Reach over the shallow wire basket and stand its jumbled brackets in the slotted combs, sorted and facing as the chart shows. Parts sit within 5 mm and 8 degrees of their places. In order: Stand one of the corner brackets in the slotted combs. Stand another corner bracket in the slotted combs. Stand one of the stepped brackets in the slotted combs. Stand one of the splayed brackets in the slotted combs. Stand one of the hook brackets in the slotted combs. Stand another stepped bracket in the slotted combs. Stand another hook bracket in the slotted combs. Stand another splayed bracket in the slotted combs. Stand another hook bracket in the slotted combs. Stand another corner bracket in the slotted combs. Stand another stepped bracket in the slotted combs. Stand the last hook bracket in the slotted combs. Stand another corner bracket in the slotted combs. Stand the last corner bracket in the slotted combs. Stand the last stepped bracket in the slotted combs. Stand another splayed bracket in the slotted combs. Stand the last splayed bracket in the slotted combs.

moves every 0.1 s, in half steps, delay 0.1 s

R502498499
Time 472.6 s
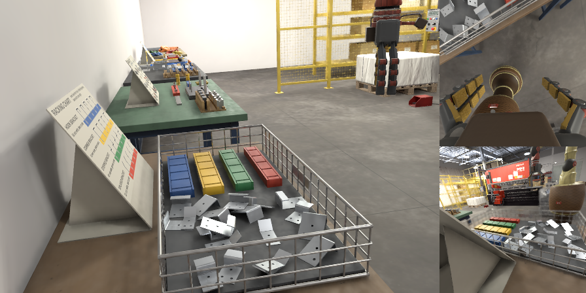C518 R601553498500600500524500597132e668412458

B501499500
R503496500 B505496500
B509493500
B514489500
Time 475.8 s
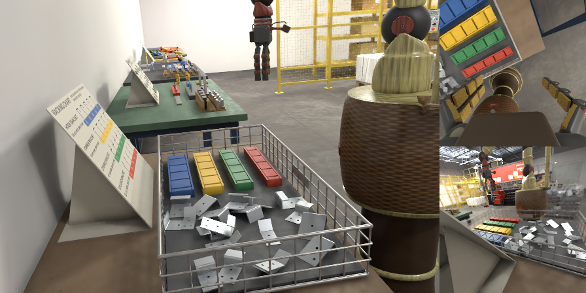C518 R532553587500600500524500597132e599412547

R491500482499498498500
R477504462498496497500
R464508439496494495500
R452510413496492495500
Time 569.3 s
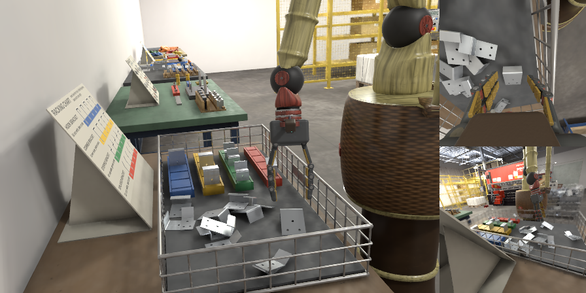C518 R534606460498596473600500494072e573443499

R504506502500502500500
R504518502
R503528500
R500532500498500501500
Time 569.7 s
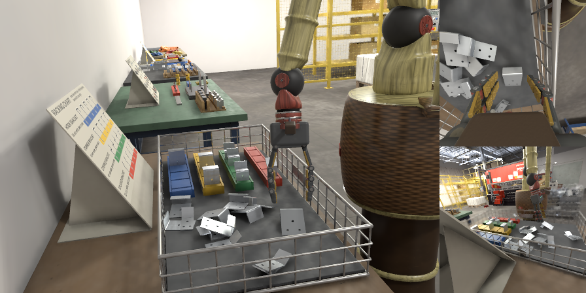C518 R535608460498596473600500493072e573445498

R501532502
R502526503498500501460
R504518502501500502460
R504510502501500502460
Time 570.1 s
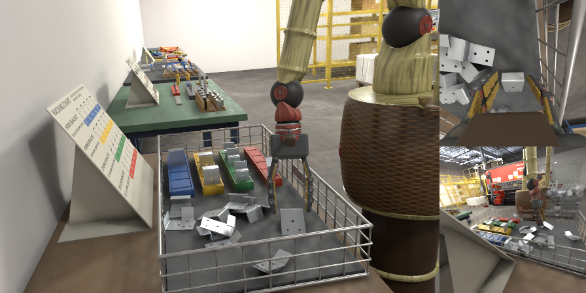C518 R534615460498596473600500493072e571451498

hold
R501498502
R502498503500500500460
R501498502500500500460
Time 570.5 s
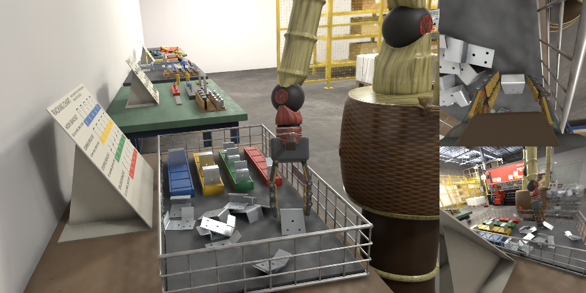C518 R534617460497596473600501493062e571453497

R503496500500500500460
R503496500500500500490
R503496500498500501490
R501498502498500501490
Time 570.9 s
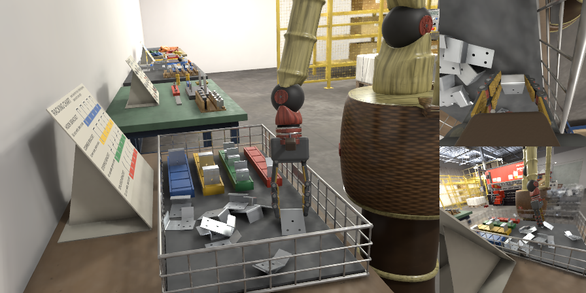C518 R534617460497596473600501493055e571453497

R502496503
hold
hold
R501488502
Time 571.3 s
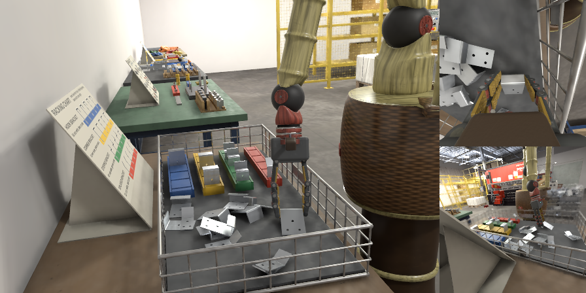C518 R534617460497596473600501493055e571453498

R500476503500500500500
R492452509499498498500
R479434522500492497500
R450432547502484493500
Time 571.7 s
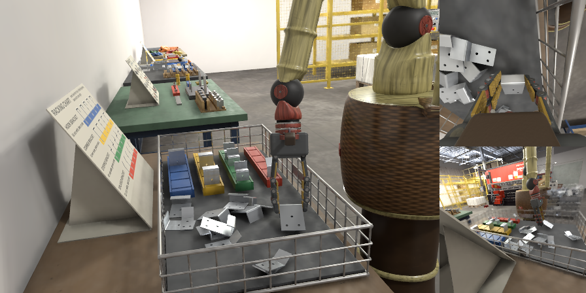C518 R534612460497596473600501494055e571449499

R426444574505478491500
R415454595511476489500
R415456603518478491500
R419458607523480494500
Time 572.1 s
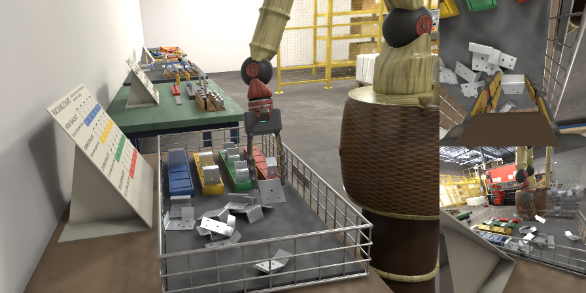C518 R519600474507597476600495508055e562441507

R422460608528482496500
R422462610532486498500
R420462612536488500500
R421464613538490503500
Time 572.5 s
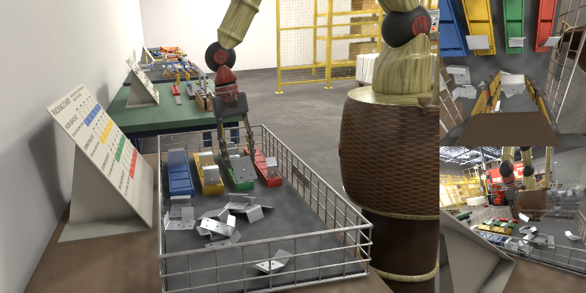C518 R502592496512599494598489519055e556440513

R421466613538492506500
R423470615539492507500
R421474616540494509500
R419478617543496512500
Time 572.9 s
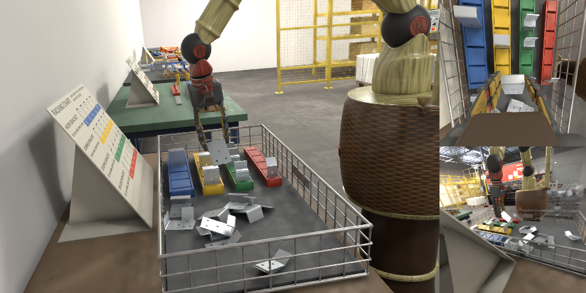C518 R485586519510597520597486522055e551442517

R418480616545496515500
R420480615545496518500
R420482615546498520500
R420492615546498522500
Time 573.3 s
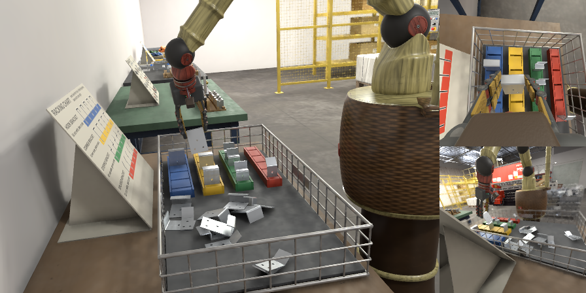C518 R467583543500587549597489520055e544450519

R424512606544498524500
R442542582533498520500
R464564551524498514500
R483554526513498510500
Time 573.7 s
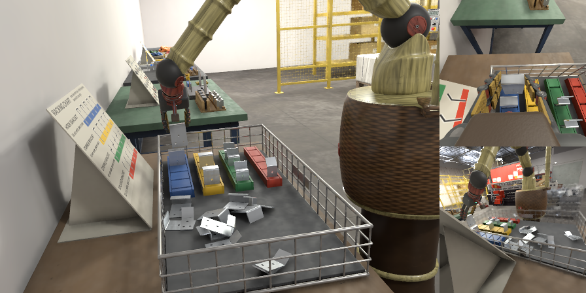C518 R451586565490570571598497517055e535465522

R495530509507498505500
R502508503
R504500502
hold
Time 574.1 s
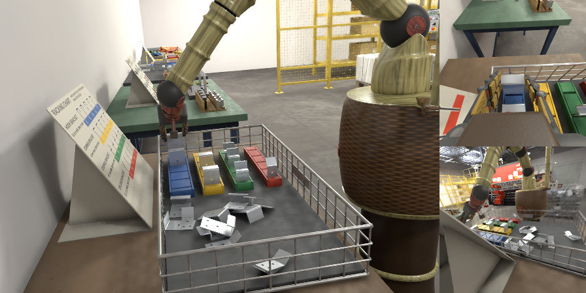C518 R448595568486564575598500518055e531474522

hold
hold
hold
R503504500
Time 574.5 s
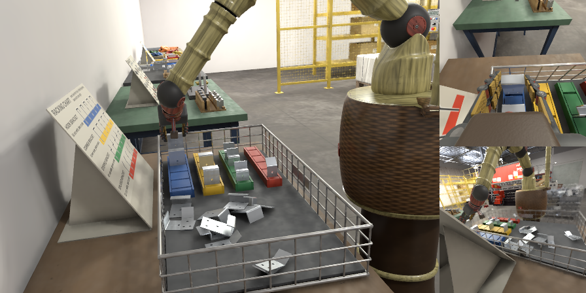C518 R448595568486565575598500518055e531474522

R504512499
R504518499
R502518499
R501522502
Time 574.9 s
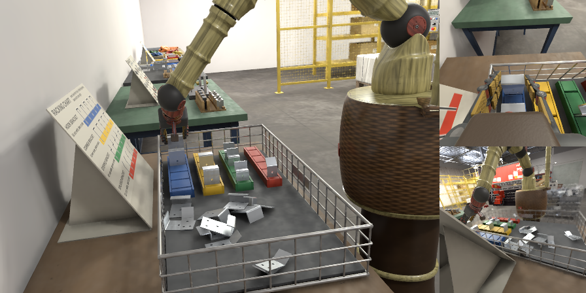C518 R448598568486564575598500518055e531476522

R503524500
R504520502
R503512500
R503506500498498501500
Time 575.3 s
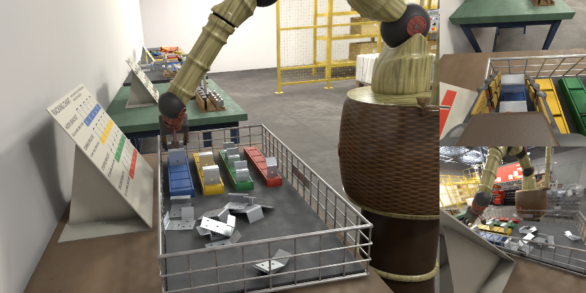C518 R448603568486564575598500518055e529480522

hold
R504496502500500500500
hold
hold
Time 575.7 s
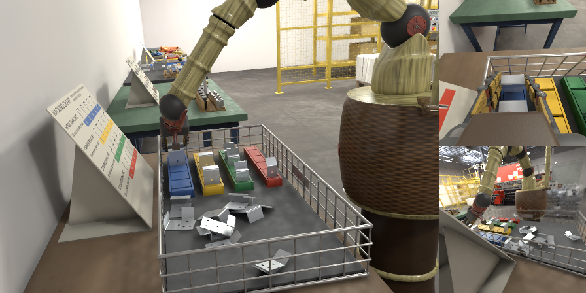C518 R448604568486565575598500519055e529481522

R501498502500500500511
hold
hold
hold
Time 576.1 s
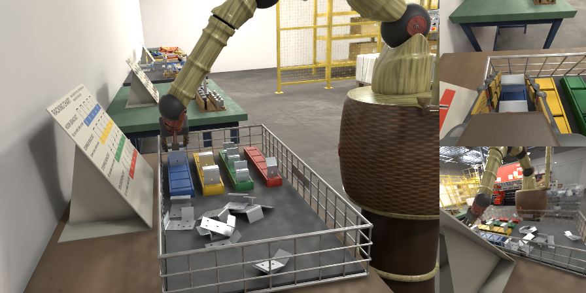C518 R448604568486565575598500518055e529481522

hold
hold
R504494502
hold
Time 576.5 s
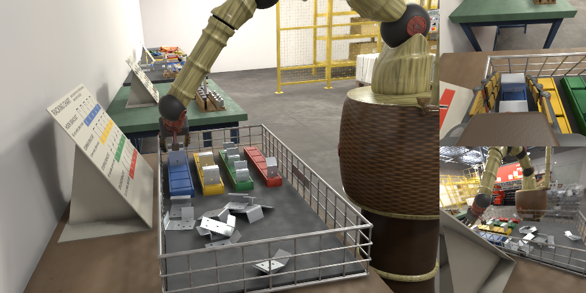C518 R448605568486565575598500518066e529481522

hold
hold
R503488500
R503476500
R506448498499500498500
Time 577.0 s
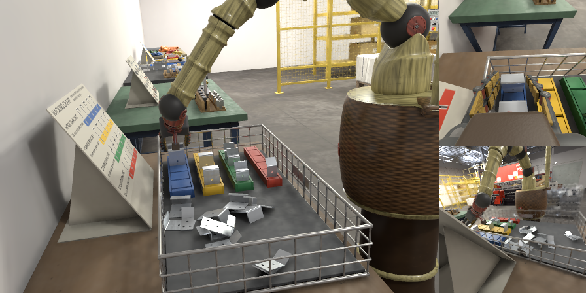C518 R448604568486565575598500518066e529481522

R513428490493504495482
R536438456478514479500
R562468418460522463500
R570496389447524458500
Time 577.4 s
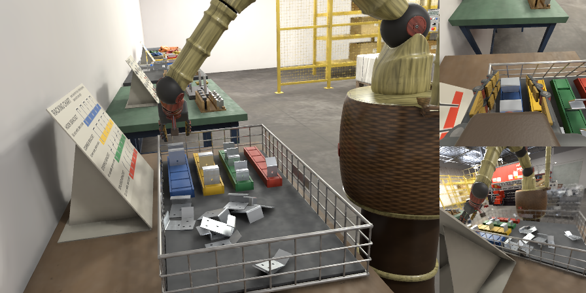C518 R452593564493570571599495515066e532470521

R567512375438522460500
R558518370436518467500
R548518368432516475500
R540518364430516482500
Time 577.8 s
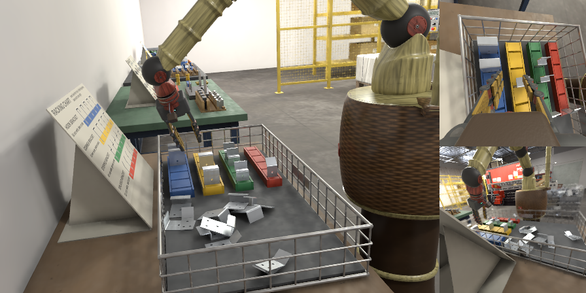C518 R465594539523590538596472508048e532466521

R530516364429516490500
R518516361429516497500
R509518360428516506500
R501520359427518514500
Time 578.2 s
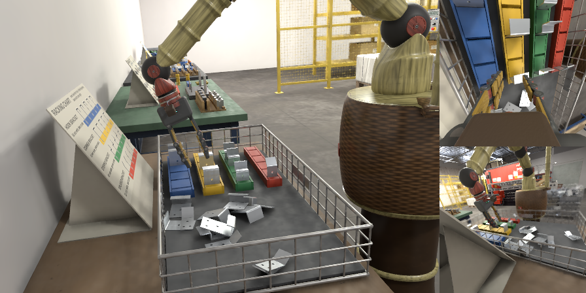C518 R472598510533594489594469513048e532467523

R490520365429520520500
R481516382437522527500
R478516405448522528500
R483510437465518523500
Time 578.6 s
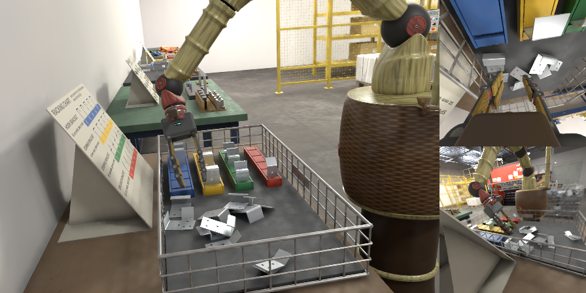C518 R470603481518581444598487513048e532471525

R490504467480512513500
R496498488491506507500
hold
hold
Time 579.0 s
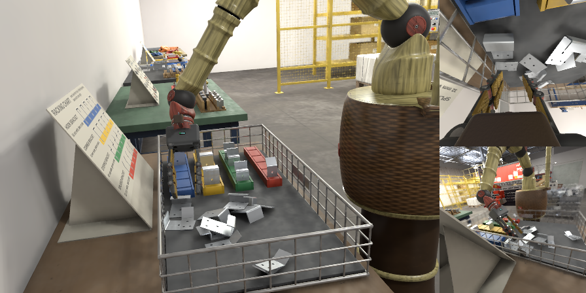C518 R468605472504571430600499506048e532474525

R501508502497502500500
R501520502
R503530500
R500530500
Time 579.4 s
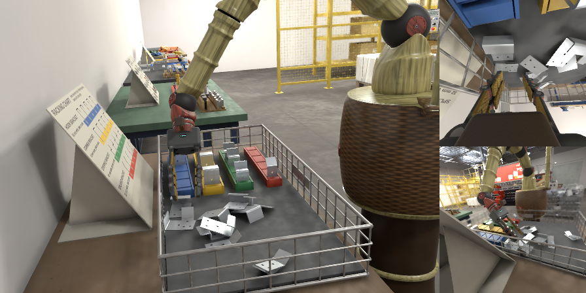C518 R468608472504570429600499505048e531476525

R503532500
R503526500498500501460
R504518502498500501460
R504508502500500500460
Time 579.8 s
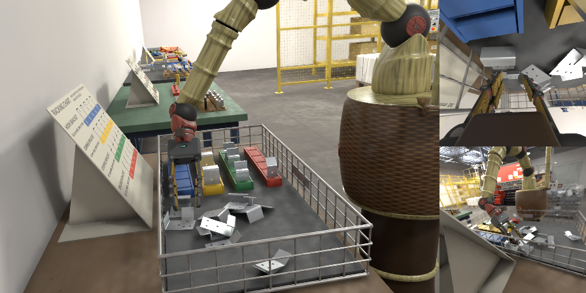C518 R467615472504570429600500505048e529482525

R503502500
R503498500501500502460
R503496500501500502460
hold
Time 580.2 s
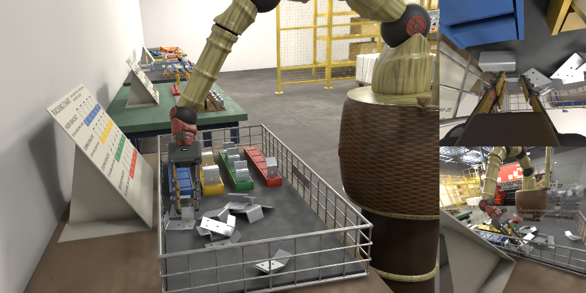C518 R468617472504570429600500505032e529484525

hold
hold
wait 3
R502488503
R504476505498498501500
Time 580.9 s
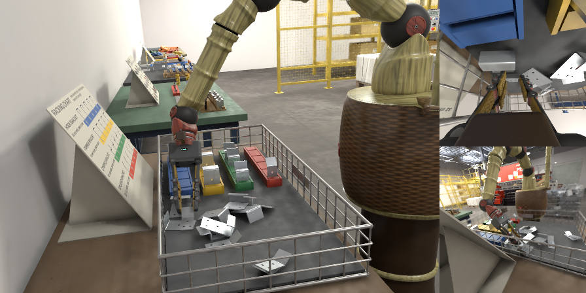C518 R468617472504571429600500505031e529483525

R506452513499492508500
R511436527498484517500
R519432554499468531500
R530444576499452544500
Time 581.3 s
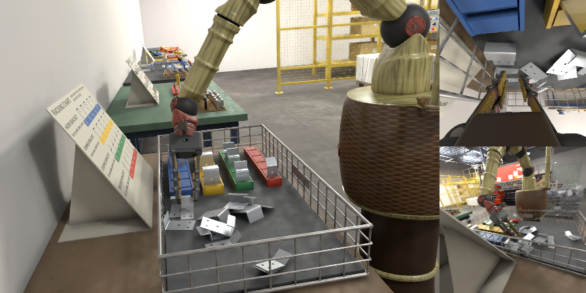C518 R468609475503570429599507510031e532476527

R531452588500446551500
R534456588500444551500
R535456587500444551500
R538456587498442552500
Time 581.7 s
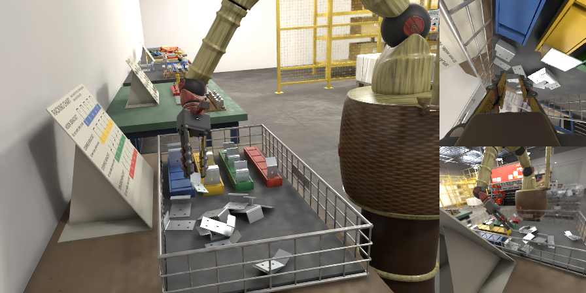C518 R474598492504571430581539544031e538466536

R541456587498442552500
R541456587498442552500
R543458586500442551500
R544460585498442550500
